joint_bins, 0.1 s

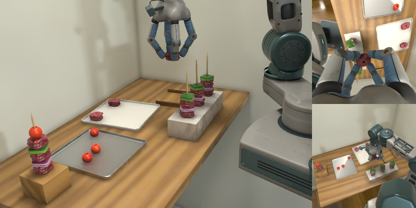R joints 36 -81 0 97 2 82 77, 430 128 243, 1 0 -100, 82 -57 1, 34, tips 0 -26 157, 29 0 157, 0 27 157, -30 0 157. Torso joints 510. Base. Camera -252 828 507, 68 -62 -40, -69 -72 -5

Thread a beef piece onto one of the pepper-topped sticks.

129 121 117 134 128 133 134 31 128 128 128 128 128 128 128 128 128 128 128 128 128 128 128 128
